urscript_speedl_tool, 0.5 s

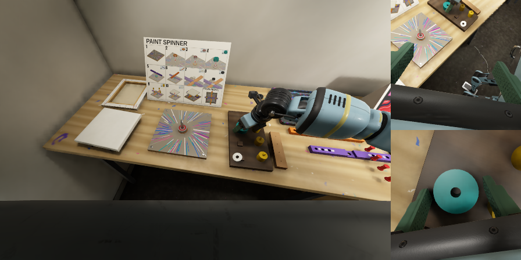R 213 469 371, -16 94 31, 89 0 46, 72. L -267 79 121, 75 58 31, 38 -1 -92, 110. Base. Head 0 53. Camera 505, 0 80 60, 100 0 0

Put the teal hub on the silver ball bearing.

speedl(in_tool([0.000, 0.000, 0.000, 0.00, 0.00, 0.00]), a=5) # right
rq_move(160) # right
speedl(in_tool([0.000, 0.000, 0.000, 0.00, 0.00, 0.00]), a=5) # left
rq_move(0) # left
set_base([0.000, 0.000, 0.000])
set_head([0.00, 0.00])
